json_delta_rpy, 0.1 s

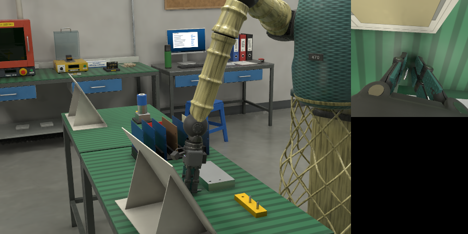R 737 -206 822, 9 -7 -99, -60 -80 0, 22. Base. Camera 1854 771 1468, -71 -66 -25, -68 74 -2

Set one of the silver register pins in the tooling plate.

{"arm": {"rotation": {"roll": 0.0, "pitch": 0.0, "yaw": 0.3}, "grip": 0.06}}
